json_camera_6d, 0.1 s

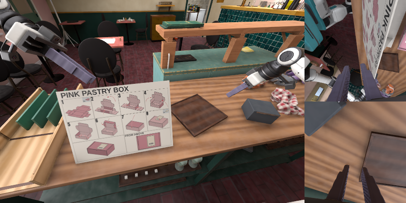R 435 -44 623, -21 42 88, -87 33 -37, 30. L -196 -71 351, 76 60 26, -17 -20 96, 26. Base. Head -12 42. Camera 511, 0 -74 -67
{"right": {"position": [0.435, -0.044, 0.623], "rotation": [0.449, 0.843, -0.298, -0.868, 0.332, -0.369], "gripper": 0.030}, "left": {"position": [-0.196, -0.071, 0.351], "rotation": [-0.632, 0.773, 0.053, -0.169, -0.204, 0.964], "gripper": 0.026}, "base": [0.000, 0.000, 0.000], "head": [-0.211, 0.734]}

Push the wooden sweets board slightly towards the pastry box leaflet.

{"right": {"position": [0.435, -0.044, 0.624], "rotation": [0.448, 0.843, -0.298, -0.868, 0.332, -0.369], "gripper": 0.030}, "left": {"position": [-0.196, -0.071, 0.348], "rotation": [-0.632, 0.773, 0.052, -0.163, -0.199, 0.966], "gripper": 0.026}, "base": [0.000, 0.000, 0.000], "head": [-0.211, 0.734]}
